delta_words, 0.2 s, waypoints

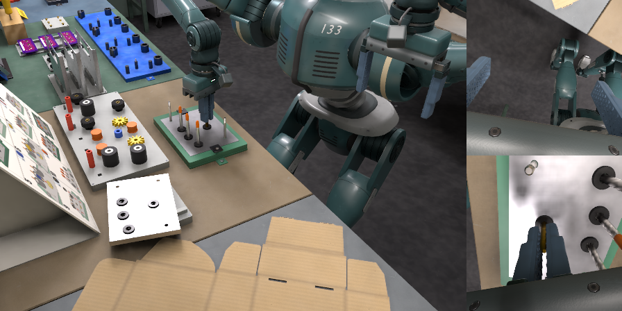R -64 601 975, 0 100 0, -65 0 -76, 6. L 269 374 669, 0 100 0, -70 0 71, 110. Base. Camera 657, 0 60 80, 100 0 0

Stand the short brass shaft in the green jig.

R down 2 tipaway 0 open 14 L right 0 B500500500
